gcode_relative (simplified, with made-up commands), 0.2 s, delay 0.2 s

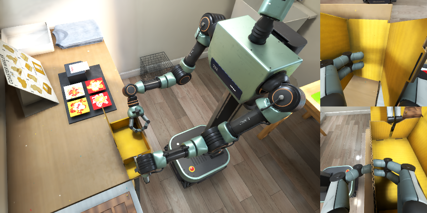R 508 -61 45, 4 79 -61, 100 -4 1, 0, tips 0 -9 128, 12 6 129, -12 6 129. L 581 122 6, 0 -22 -97, 0 97 -22, 43, tips 0 32 130, 12 -28 130, -12 -28 130. Base. Camera 700 420 1028, -30 -49 -82, -90 43 7

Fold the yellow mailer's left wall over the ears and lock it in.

T2 G91 G1 X0.1 Y-2.3 Z9.6 A0.0 B0.0 C0.0 S32.4
T2 M100 (thumb) 0.0 -5.5 -1.7
T2 M100 (index) 0.0 5.1 -2.0
T2 M100 (middle) 0.0 5.9 -2.0
